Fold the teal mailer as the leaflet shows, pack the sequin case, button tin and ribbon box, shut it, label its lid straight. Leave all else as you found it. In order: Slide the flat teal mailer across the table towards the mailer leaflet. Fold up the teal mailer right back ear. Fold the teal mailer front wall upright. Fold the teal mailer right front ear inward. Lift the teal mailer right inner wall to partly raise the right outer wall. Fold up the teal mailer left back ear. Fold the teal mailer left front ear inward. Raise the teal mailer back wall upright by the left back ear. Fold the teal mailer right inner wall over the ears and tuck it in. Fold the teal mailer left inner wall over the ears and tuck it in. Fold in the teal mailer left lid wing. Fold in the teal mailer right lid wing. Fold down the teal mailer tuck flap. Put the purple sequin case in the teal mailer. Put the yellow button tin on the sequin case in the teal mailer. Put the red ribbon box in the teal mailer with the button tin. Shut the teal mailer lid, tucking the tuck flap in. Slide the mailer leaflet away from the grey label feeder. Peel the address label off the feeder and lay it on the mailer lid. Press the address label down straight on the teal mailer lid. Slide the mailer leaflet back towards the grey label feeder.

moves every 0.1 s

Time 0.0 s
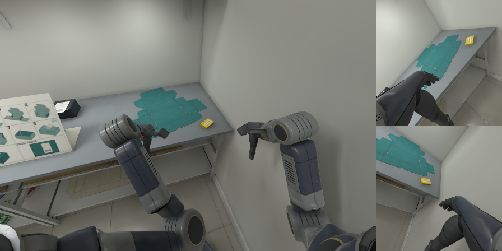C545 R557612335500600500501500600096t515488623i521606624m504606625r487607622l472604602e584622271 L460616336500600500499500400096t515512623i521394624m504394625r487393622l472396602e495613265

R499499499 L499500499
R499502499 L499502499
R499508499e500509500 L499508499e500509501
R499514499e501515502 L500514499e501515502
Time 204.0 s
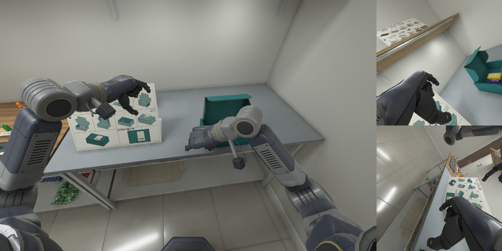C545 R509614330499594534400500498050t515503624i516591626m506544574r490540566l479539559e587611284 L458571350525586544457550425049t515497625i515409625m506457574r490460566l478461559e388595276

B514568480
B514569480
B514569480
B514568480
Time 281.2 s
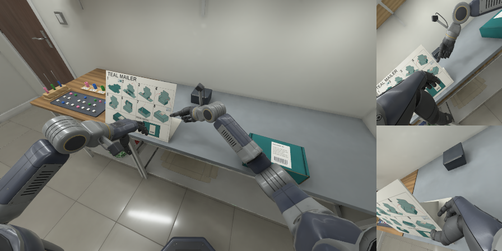C546 R481614382408536512530550581021t515521625i515572626m506543574r490540566l479539560e567610296 L450607334508598516455518413078t515500624i521407626m504407626r487406621l472405607e382596256

R486504504t500505500i500494500
R488503503t500505500i500493500
R493501502t499505500i500493500
Rt500506500i501493500
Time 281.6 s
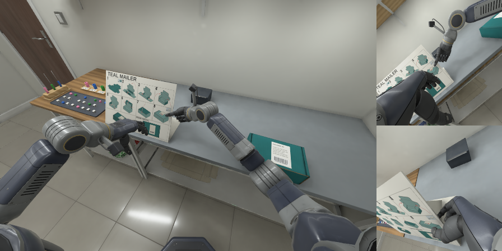C546 R476615384408536512531550581012t515527625i515564626m507543574r490540566l479539560e563609298 L450607334508598516455518413078t515500624i521407626m504407626r487406621l472405607e382596256

Rt500506500i501493500
Rt500506500i501493500
Rt500506500i501493500
Rt500506499i501493499
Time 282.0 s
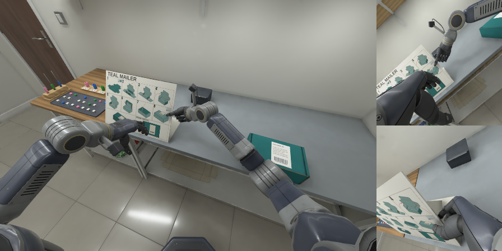C546 R476615384408536513531550581000t515534625i516556626m506543574r490540566l479539560e563609298 L450607334508598516455518413078t515500624i521407626m504407626r487406621l472405607e382596256

Rt500506499
Rt500505500i500498500
Rt500504498i500494498l500500499
Rt501514494i503483493m500500498r500500497l500500498
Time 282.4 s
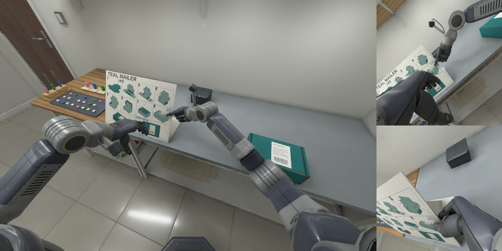C546 R476615384408536513531550581000t515538625i516553626m506543574r490540566l478539560e563609298 L450607334508598516455518413078t515500624i521407626m504407626r487406621l472405607e382596256

Rt502523489i505473487m500500497l501500497
Rt503526488i505472485m500500497r500500497
Rm500500497r500500497l501501497
Rm500500497r500500497
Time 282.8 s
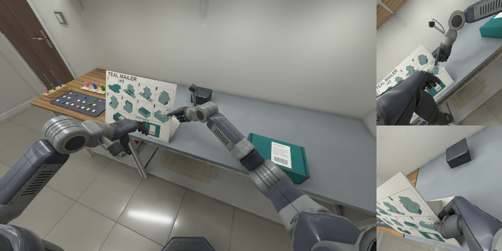C546 R476615384408536513531550581000t515539624i517551625m506543570r490540563l479539557e563609298 L450607334508598516455518413078t515500624i521407626m504407626r487406621l472405607e382596256

Rm500500497r500500497l501500498
Rm500500497r500500497l500500498
R503499499500501500500e503498501
R508499499500502500500m500500497r500501497l500500498
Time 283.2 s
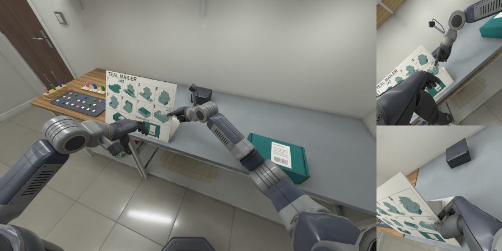C546 R476615384408536513531550581000t515539624i517551625m507544567r490540559l479540554e564608298 L450607334508598516455518413078t515500624i521407626m504407626r487406621l472405607e382596256

R515499500500503500500
R521499500500503500500m500500497l500501498
R523499501500503500500
R524499501500503500500t504526488m500501498r499501499
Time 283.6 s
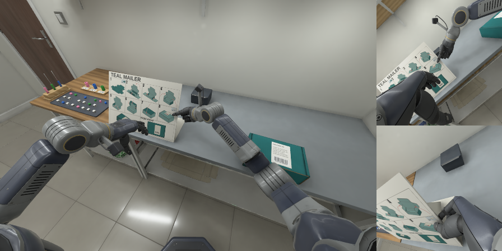C546 R484615384409537517535550579000t515539624i517551625m507544564r490541557l479541552e567610295 L450607334508598516455518413078t515500624i521407626m504407626r487406621l472405607e382596256

R524499501500503500500
R524499501501503500500r499501499l500501499e511502494
R523499501501503500500
R523500500500503501500
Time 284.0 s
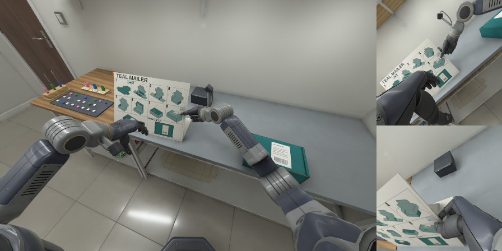C546 R494615385410537522539550578000t514540623i517551625m507545563r490542556l478542551e572612292 L450607334508598516455518413078t515500624i521407626m504407626r487406621l472405607e382596256

R523500500
R523499501
R523499502
R523500502
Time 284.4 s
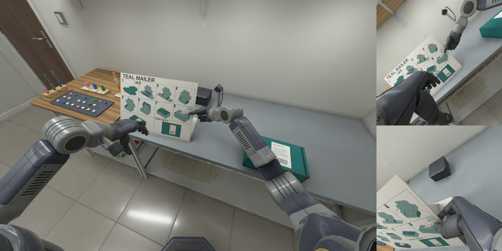C546 R504615386410536523540550577000t514540623i517551625m507545563r490542556l478542551e575613289 L450607334508598516455518413078t515500624i521407626m504407626r487406621l472405607e382596256

R524500501e511499496
R524499501
R524499501
R523500501t506525489r500501500
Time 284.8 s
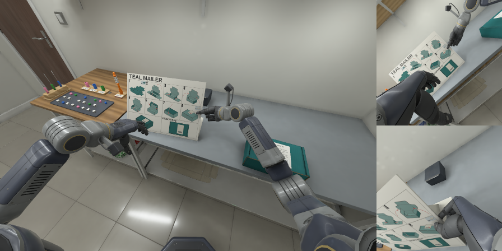C546 R512615387410536523540550577000t514540623i517551625m507545563r490542556l478542551e579613287 L450607334508598516455518413078t515500624i521407626m504407626r487406621l472405607e382596256

R521500501
R516499501
R510499500
hold
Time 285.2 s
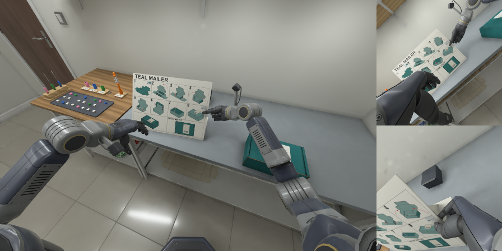C546 R520615388410536523540550577000t515540624i517551625m507545563r490543556l478542551e581613286 L450607334508598516455518413078t515500624i521407626m504407626r487406621l472405607e382596256

R501499499
hold
hold
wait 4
Rt503513495i503486494
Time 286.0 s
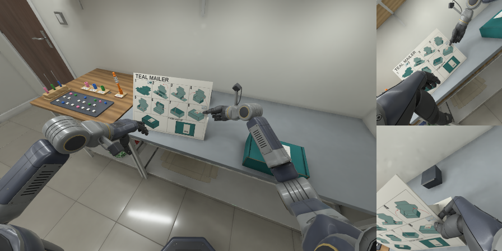C546 R521615388410536523540550577000t515540623i517551625m507545563r490543556l478542551e581613286 L450607334508598516455518413078t515500624i521407626m504407626r487406621l472405607e382596256

Rt500499500i500499500
Rt500498500i499501500
Rt499497500i497502499
Rt500497500i499503499
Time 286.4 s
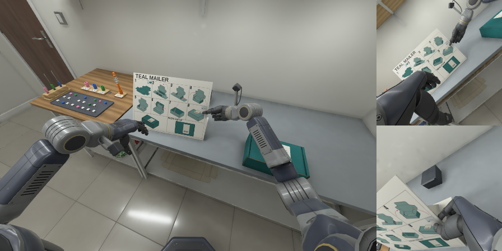C546 R521615388410536523540550577000t514536624i517552626m507545563r490543556l478542551e581613286 L450607334508598516455518413078t515500624i521407626m504407626r487406621l472405607e381596256

R500499499t500493500i498512500m500499503r500499502l500499501
Rt501483500i499520499m500499506r500497503l501497503
Rt500480501i499521500m500499508r500498506l501498505
Rt500487501i499515500m500500505r500499504
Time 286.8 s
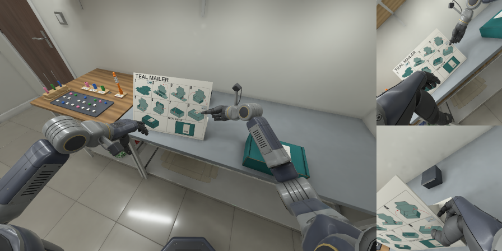C546 R520615388410536523540550577024t515519624i515573625m507543570r490540561l479539555e581613286 L450607334508598516455518413078t515500624i521407626m504407626r487406621l472405607e382596256

Rt500494500i500507500m500500505r500500503l500500502
Rm500500504r500500502l500501503
R500499499r500500502
Rr500500502
Rr500500502l500500501
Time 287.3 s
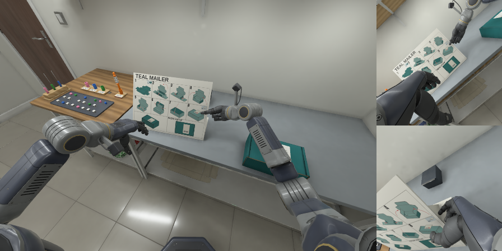C546 R520615388410536523540550577029t515516624i515577625m507543574r490540564l478540558e581613286 L450607334508598516455518413078t515500624i521407626m504407626r487406621l472405607e382596256

Rr500500502
Rr500500502
R505498497500499500500l501499501
R513495495500496500500
R519493493500495500500
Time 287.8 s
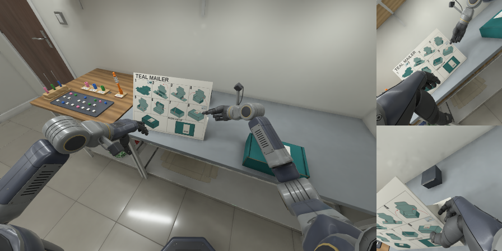C546 R523614387409536521538550578029t515516624i515577625m507543574r490540566l479539559e582613286 L450607334508598516455518413078t515500624i521407626m504407626r487406621l472405607e382596256

R521493492500495500500
R520493492500494500500e511494497
R520493493500494500500e511493498
R515495494500496500500e508496499
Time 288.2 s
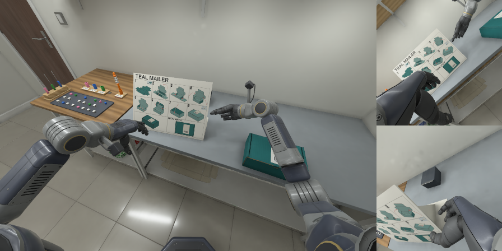C546 R532612384408536513531550581029t515516624i515577625m507543574r490540566l479539559e587611284 L450607334508598516455518413078t515500624i521407626m504407626r487406621l472405607e382597256

R507498497
hold
R500499499
hold
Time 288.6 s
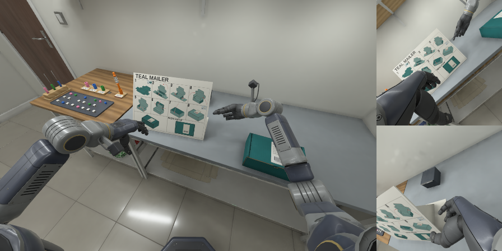C546 R533611383408536512530550581029t515516624i515577625m507543574r490540566l479539559e588611284 L450607334508598516455518413078t515500624i521407626m504407626r487406621l472405607e382596256

R501495489t500492500i500508500
R504489473t500484500i500516500
R506484461
R506482457
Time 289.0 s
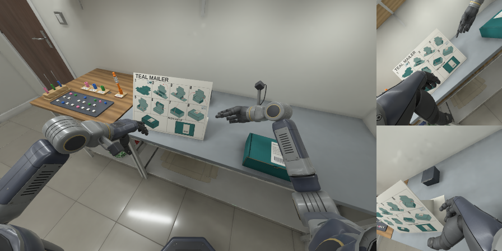C546 R535606371408536512530550581051t515502624i515592626m507543574r490540566l479539559e589614278 L450607334508598516455518413078t515500624i521407626m504407626r487406621l472405607e381596256

R506483457
R506483458500499500500e506508478
R506483457e506506479
R506483457e504506480
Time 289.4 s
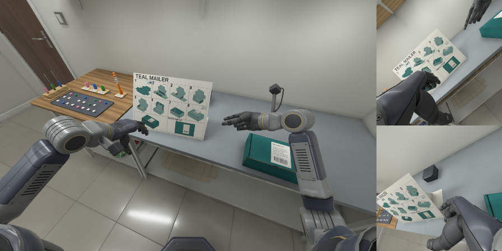C546 R538599353408536512530550581053t515500624i515593625m507543574r490540566l479539559e591619268 L450607334508598516455518413078t515500624i521407626m504407626r487406621l472405607e381596256

R504487467
R502493484
hold
hold
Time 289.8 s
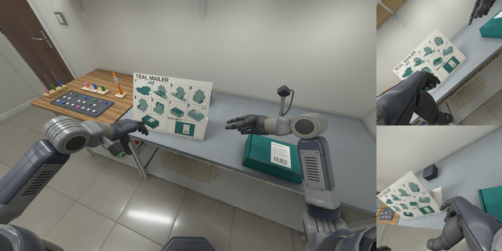C545 R539597347408536512530550581053t515500624i515593625m507543574r490540566l479539559e592620264 L450607334508598516455518413078t515500624i521407626m504407626r487406621l472405607e382597257

hold
R500499498
hold
hold
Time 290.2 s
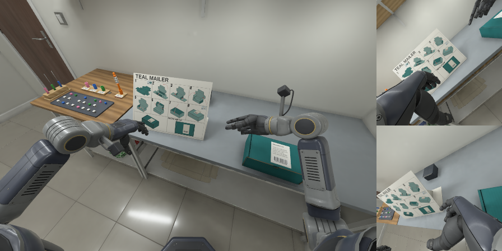C545 R539597347408536512530550581053t515500624i515593625m507543574r490540566l479539559e592620264 L450607334508598516455518413078t515500624i521407626m504407626r487406621l472405607e382597257

hold
hold
hold
hold
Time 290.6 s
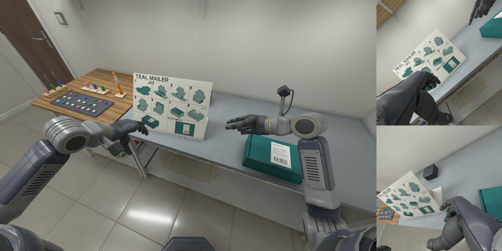C545 R539597347408536512530550581053t515500624i515593625m507543574r490540566l479539559e592620264 L450607334508598516455518413078t515500624i521407626m504407626r487406621l472405607e382597256

hold
hold
hold
hold
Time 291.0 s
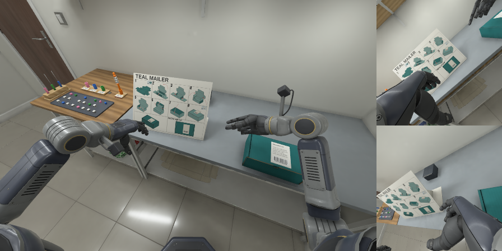C545 R539597347408536512530550581053t515500624i515593625m507543574r490540566l479539559e592620264 L450607334508598516455518413078t515500624i521407626m504407626r487406621l472405607e382597256

done
